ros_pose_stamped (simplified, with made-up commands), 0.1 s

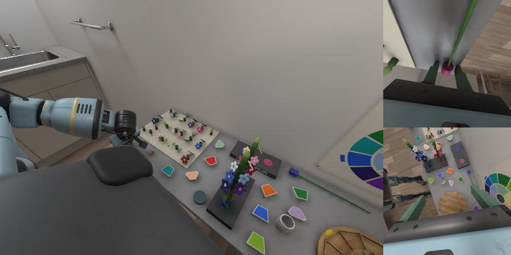R 507 -131 388, 1 42 -91, 100 -1 1, 110. L 281 589 9, -5 47 -88, -99 -11 0, 38. Base. Head 44 42. Camera 178 58 521, 53 52 -67, 70 -71 0
right_pose: {position: {x: 0.5074, y: -0.1309, z: 0.3883}, orientation: {x: -0.693, y: -0.688, z: -0.156, w: 0.148}}
right_gripper: {position: 0.1100}
left_pose: {position: {x: 0.2811, y: 0.5888, z: 0.0094}, orientation: {x: -0.721, y: 0.649, z: 0.182, w: 0.161}}
left_gripper: {position: 0.0384}
base: {forward: 0.0000, left: 0.0000, turn_left: 0.000}
head: {pan: 0.774, tilt: 0.736}

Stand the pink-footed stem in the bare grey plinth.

right_pose: {position: {x: 0.5074, y: -0.1312, z: 0.3883}, orientation: {x: -0.693, y: -0.688, z: -0.156, w: 0.148}}
left_pose: {position: {x: 0.2810, y: 0.5889, z: 0.0096}, orientation: {x: -0.721, y: 0.649, z: 0.182, w: 0.161}}
left_gripper: {position: 0.0005}
base: {forward: -0.0001, left: 0.0001, turn_left: 0.000}
